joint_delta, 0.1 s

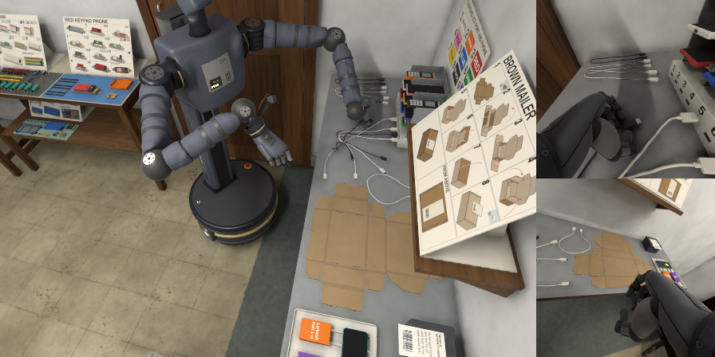R joints 73 37 -67 117 -130 88 -106, 528 -76 987, 0 17 -99, 100 2 0, 13, tips 17 28 106, 17 67 108, 6 43 74, -10 40 66, -22 39 60. L joints 82 49 -119 79 -116 94 14, 506 500 783, 30 42 -86, 81 -59 0, 13, tips 17 -27 107, 17 -66 108, 7 -44 74, -10 -40 66, -22 -40 59. Torso joints 662. Base. Camera 1079 -580 1804, -50 40 -77, 68 73 -6

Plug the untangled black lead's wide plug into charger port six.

R500499500498500500499501t500499500i500501499m500500500r500500500l500500500 L486491501482502490501500t500500500i500500500m500500500r500499499l500500500 B500500500
